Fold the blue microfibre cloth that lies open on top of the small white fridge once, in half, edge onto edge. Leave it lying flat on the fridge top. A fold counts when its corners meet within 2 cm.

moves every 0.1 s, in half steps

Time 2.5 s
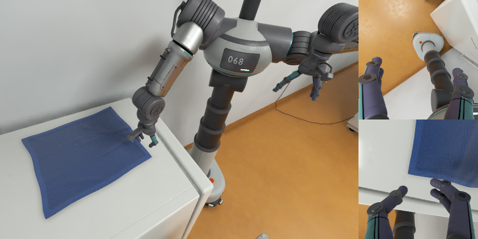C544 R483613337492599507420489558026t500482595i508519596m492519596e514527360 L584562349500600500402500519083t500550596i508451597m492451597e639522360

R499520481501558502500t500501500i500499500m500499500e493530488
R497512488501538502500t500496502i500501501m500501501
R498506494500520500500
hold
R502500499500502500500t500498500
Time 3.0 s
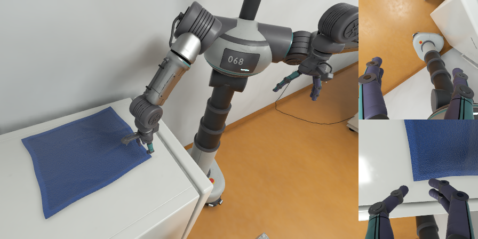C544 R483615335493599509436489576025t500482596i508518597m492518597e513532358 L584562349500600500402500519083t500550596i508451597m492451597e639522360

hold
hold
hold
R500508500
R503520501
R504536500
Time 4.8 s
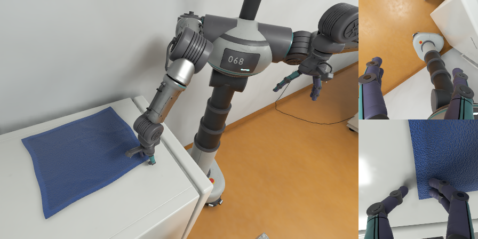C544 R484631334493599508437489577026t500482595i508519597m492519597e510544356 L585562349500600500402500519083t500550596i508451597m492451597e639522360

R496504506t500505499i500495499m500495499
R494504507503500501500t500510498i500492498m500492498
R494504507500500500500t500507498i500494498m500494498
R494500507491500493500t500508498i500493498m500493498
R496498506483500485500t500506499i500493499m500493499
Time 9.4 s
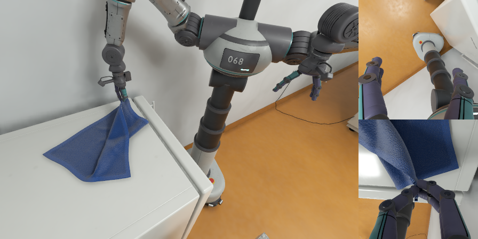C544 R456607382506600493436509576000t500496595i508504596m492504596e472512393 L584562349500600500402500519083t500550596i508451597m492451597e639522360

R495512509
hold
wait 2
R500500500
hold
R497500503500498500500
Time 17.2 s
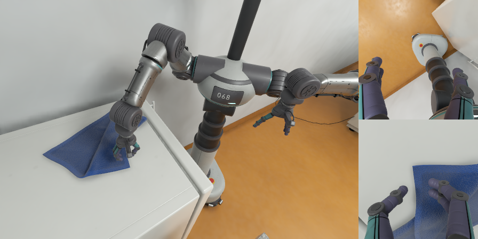C544 R469621330490599495410489459026t500481596i508518597m492518597e495547372 L584599349500600500402500519083t500550596i508451597m492451597e639557359

Re506524515 L501532502e501538502
Re505522513 L500528500e499534503
Re504518509 L500524500e500526500
Re502512506 L500520500e500520500
R498502501e502510504 L500518500e500516500
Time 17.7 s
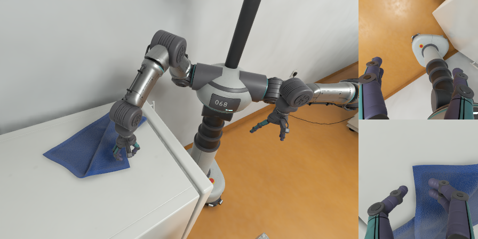C544 R469621330490599495410489459026t500481596i508518597m492518597e497552375 L585606349500600500402500519083t500550596i508451597m492451597e639565360

Re502508504 L500514500e500512500
Le500508500
hold
hold
hold
R503512501
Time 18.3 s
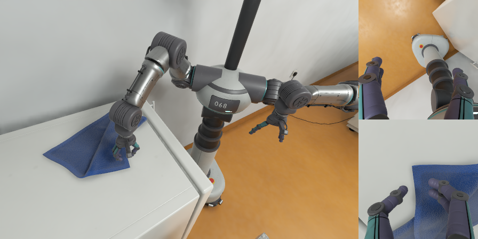C544 R469622330490599495410489459026t500481596i508518597m492518597e497554376 L585607349500600500402500519083t500550596i508451597m492451597e639567360

R503522501500498500500
R503532501
R500536500
R500534500
R500528500t500502500i500498500m500498500
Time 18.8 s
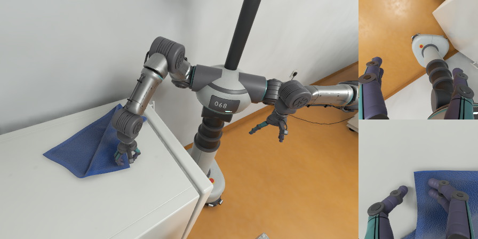C544 R469629330490599495410489458026t500481596i508518597m492518597e496557373 L585607349500600500402500519083t500550596i508451597m492451597e639567360

R498514501t500504499i500497499m500497499
R496506500t500508498i500494499m500494499
R492506497499500503500t500511497i500492498m500492498
R494504496500500500500t500507499i500495499m500495499 L498500501
R495500498506500489500t500507498i500493498m500493498
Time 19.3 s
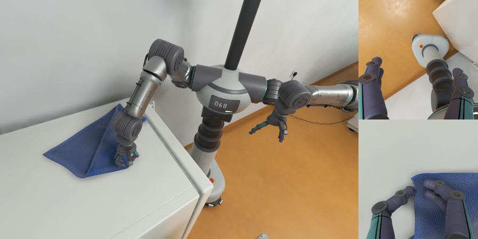C544 R468631330489599495410488458010t500491594i508512595m492512596e495558372 L585607349500600500402500519083t500550596i508451597m492451597e639567360

R495498498511500478500t500506498i500494499m500493498
R495498498513500475500i500494499
R496498500513500473500t500504499m500495499
R497498499511500474500t500504499i500496499
R495500498512500476500
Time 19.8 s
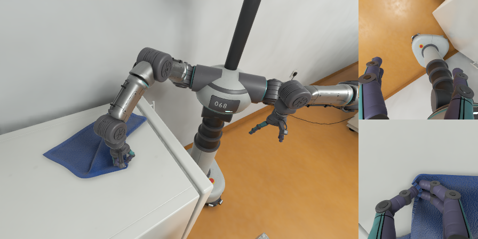C544 R467630329511599505410513458000t500495593i508507595m492506594e487564371 L584607349500600500402500519083t500550596i508451597m492451597e639567360

R494500496511500480500t500504499i500496499m500496499
R494500496508500484500
R495500498505500487500t500505498i500496499m500496499
R496500500503500492500m500496499
R498500501i500496499m500495499
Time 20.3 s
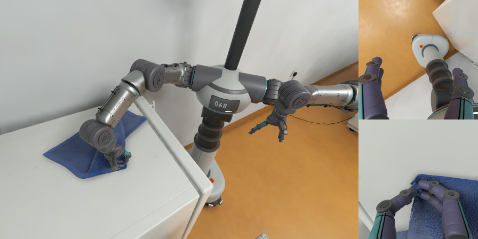C544 R466630329525596512413528459000t500495594i508506595m492506595e482572369 L584607349500600500402500519083t500550596i508451597m492451597e639567360

Rt500506498
R499492503i500495499
R496480506
R489468509t500507497m500495498
R485464511i500494498m500494498
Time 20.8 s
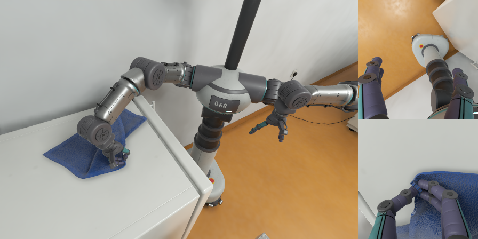C544 R465626330525596512413528459000t500495594i508505596m492505596e482570371 L584607349500600500402500519083t500550596i508451597m492451597e639567360

R489476509
R495490504
Rt500508496
Ri500494497m500494497
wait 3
R502500499
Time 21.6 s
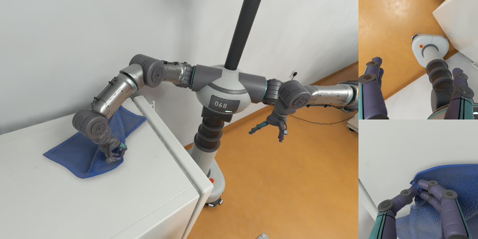C544 R463623331525596512413528459000t500495594i508505596m492505596e481569372 L584607349500600500402500519083t500550596i508451597m492451597e639567360

hold
hold
hold
R496494502497504499500
R493488503494508500500
R484480504487518501500
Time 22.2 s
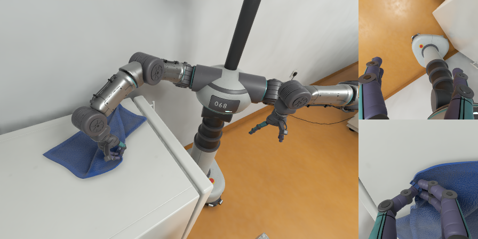C544 R462622331525596508411526462000t500495594i508505596m492505596e481568373 L584607349500600500402500519083t500550596i508451597m492451597e639567360

R474470506483526501500
R464464508477534501500
R459464510474538500500
R455468512472540501500
R451472512472540501500
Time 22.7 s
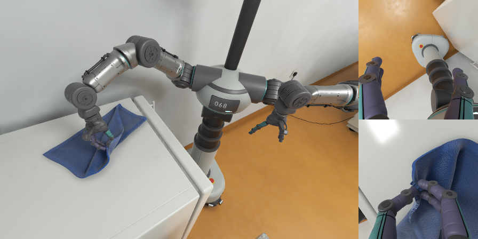C544 R452613333522595478403520488000t500496594i508505596m492505596e477560383 L584607349500600500402500519083t500550596i508451597m492451597e639567360

R448478511472540501500
R446482511472540501500
R444486512473540503500
R444490510473540503500
R446494510472540501500
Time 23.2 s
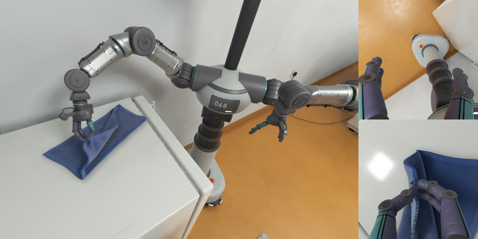C544 R437609336507585449404520520000t500496594i508505596m492505596e472557395 L584607349500600500402500519083t500550596i508451597m492451597e639567360

R444496512472540501500
R444498512472540501500
R446498511475538502500
R452500509477536501500t500507497
R457502507479530502500
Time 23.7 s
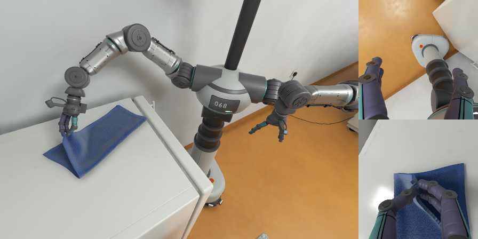C544 R423609338485571431415527546000t500496594i508505596m492505596e468558403 L584607349500600500402500519083t500550596i508451597m492451597e639567360

R470502506486522502500
R482500503491514499500
R492500501496506500500
R496500502498502501500m500493497
hold
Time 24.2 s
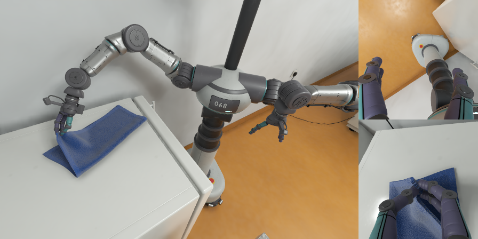C544 R419609339478567429420529552000t500496594i508505596m492505596e466559405 L584607349500600500402500519083t500550596i508451597m492451597e639567360

hold
R493502503
R483508505497500499500
R472524505494500496500
R464536502494502496500
R461544499494502496500
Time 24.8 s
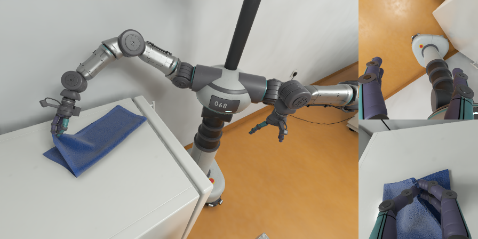C544 R414614340479565427421533551000t500496594i508505596m492505596e461565405 L584607349500600500402500519083t500550596i508451597m492451597e639567360

R461546494494502496500
R464548491494502496500
R468548490492502497500
R477540492
R488526496497500497500
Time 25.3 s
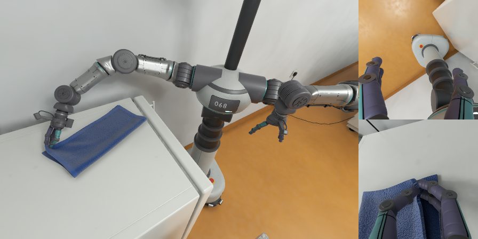C544 R405626338480561424422538550000t500496594i508505596m492505596e456581401 L584607349500600500402500519083t500550596i508451597m492451597e639567360

R497512499
R500504500
hold
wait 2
Rt500503498i500497498m500496498
Rt500496500i500503500m500502500
